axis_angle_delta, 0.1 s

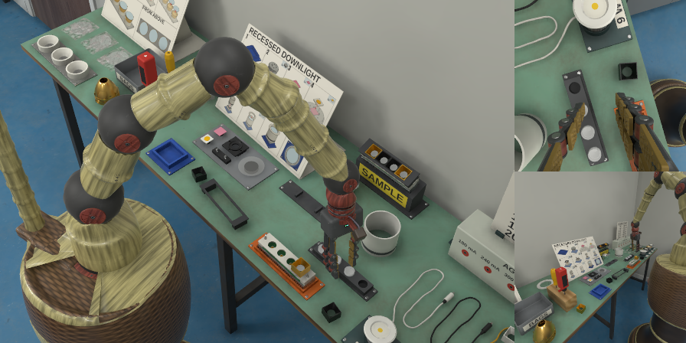R 380 -444 909, -9 -16 -98, -90 44 1, 46. Base. Camera -492 -838 2287, 54 40 -74, 59 -81 -1

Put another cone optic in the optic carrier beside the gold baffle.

position: 3.3 -0.5 -1.8; rotation: 0.82 -0.46 -0.32 9.3
base: 0.0 0.0 0.0
